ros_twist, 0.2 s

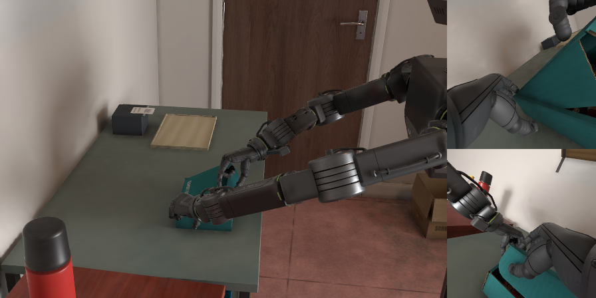R 588 41 114, 27 48 -83, 87 26 43, 20, tips 13 16 104, 12 62 106, 6 37 63, -8 34 56, -18 32 50. L 695 81 36, 17 -42 -89, -79 48 -37, 38, tips 13 -5 104, 12 -74 105, 5 -37 62, -9 -34 55, -18 -33 50. Base. Camera 518 1278 787, 6 -91 -42, -100 -8 2

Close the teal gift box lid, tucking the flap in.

right_twist: {linear: {x: 0.022, y: -0.002, z: -0.026}, angular: {x: -0.01, y: -0.04, z: -0.04}}
right_gripper: {position: 0.019}
right_thumb: {thumb_x: 0.000, thumb_y: 0.000, thumb_z: 0.000}
right_index: {index_x: 0.000, index_y: 0.000, index_z: 0.000}
right_middle: {middle_x: 0.000, middle_y: 0.000, middle_z: 0.000}
right_ring: {ring_x: 0.000, ring_y: 0.000, ring_z: 0.000}
right_little: {little_x: 0.000, little_y: 0.000, little_z: 0.000}
left_twist: {linear: {x: 0.000, y: 0.000, z: 0.000}, angular: {x: 0.00, y: 0.00, z: 0.00}}
left_gripper: {position: 0.037}
left_thumb: {thumb_x: 0.000, thumb_y: 0.000, thumb_z: 0.000}
left_index: {index_x: 0.000, index_y: 0.000, index_z: 0.000}
left_middle: {middle_x: 0.000, middle_y: 0.000, middle_z: 0.000}
left_ring: {ring_x: 0.000, ring_y: 0.000, ring_z: 0.000}
left_little: {little_x: 0.000, little_y: 0.000, little_z: 0.000}
cmd_vel: {linear: {x: 0.000, y: 0.000}, angular: {z: 0.00}}
